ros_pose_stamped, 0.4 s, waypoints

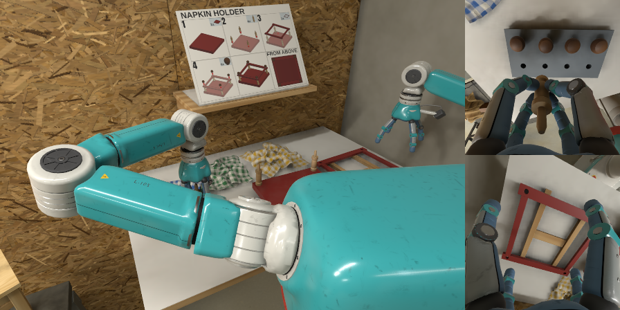R 537 -268 160, 0 1 -100, -1 100 1, 126, tips 0 -73 123, 72 0 123, 0 72 123, -72 0 123. L 322 393 124, -1 0 -100, 69 -72 -1, 14, tips 0 13 122, 15 0 122, 0 -14 122, -13 0 123. Base. Camera -308 307 603, 87 -2 -49, -4 -100 -4
right_pose: {position: {x: 0.5367, y: -0.2682, z: 0.1597}, orientation: {x: 0.003, y: -1.000, z: -0.003, w: 0.002}}
right_gripper: {position: 0.1261}
right_thumb: {thumb_x: 0.0000, thumb_y: -0.0726, thumb_z: 0.1232}
right_index: {index_x: 0.0724, index_y: 0.0000, index_z: 0.1233}
right_middle: {middle_x: 0.0000, middle_y: 0.0724, middle_z: 0.1233}
right_ring: {ring_x: -0.0724, ring_y: 0.0000, ring_z: 0.1233}
left_pose: {position: {x: 0.3223, y: 0.3934, z: 0.1245}, orientation: {x: -0.927, y: -0.375, z: 0.005, w: 0.004}}
left_gripper: {position: 0.0144}
left_thumb: {thumb_x: 0.0000, thumb_y: 0.0133, thumb_z: 0.1221}
left_index: {index_x: 0.0147, index_y: 0.0000, index_z: 0.1219}
left_middle: {middle_x: 0.0000, middle_y: -0.0145, middle_z: 0.1224}
left_ring: {ring_x: -0.0132, ring_y: 0.0000, ring_z: 0.1225}
base: {forward: 0.0000, left: 0.0000, turn_left: 0.000}

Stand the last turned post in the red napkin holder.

right_pose: {position: {x: 0.5369, y: -0.2684, z: 0.1596}, orientation: {x: 0.003, y: -1.000, z: -0.003, w: 0.002}}
right_thumb: {thumb_x: 0.0000, thumb_y: -0.0725, thumb_z: 0.1232}
left_pose: {position: {x: 0.3145, y: 0.2320, z: 0.1261}, orientation: {x: -0.927, y: -0.375, z: 0.004, w: 0.000}}
left_gripper: {position: 0.0000}
left_thumb: {thumb_x: 0.0000, thumb_y: -0.0130, thumb_z: 0.1025}
left_index: {index_x: -0.0207, index_y: 0.0000, index_z: 0.0918}
left_middle: {middle_x: 0.0000, middle_y: 0.0223, middle_z: 0.0907}
left_ring: {ring_x: 0.0238, ring_y: 0.0000, ring_z: 0.0899}
base: {forward: -0.0001, left: 0.0000, turn_left: 0.000}
